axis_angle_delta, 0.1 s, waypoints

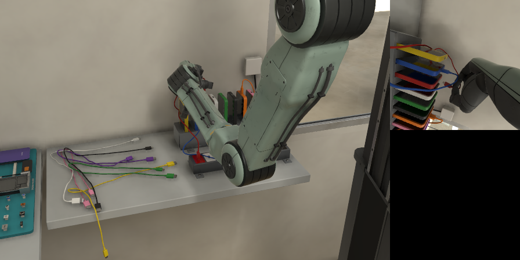R 218 -695 1056, -70 -61 -38, 65 -76 4, 0, tips 22 49 129, 25 62 131, 8 54 76, -14 52 67. Camera 285 672 1612, -2 -88 -47, -100 2 -1

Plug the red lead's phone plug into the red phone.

position: 0.2 0.2 0.0; rotation: -0.62 0.73 -0.28 6.8; thumb: 0.5 2.9 -2.2; index: 0.7 -2.7 -2.3; middle: 0.0 0.0 0.0; ring: 0.0 -0.1 0.1
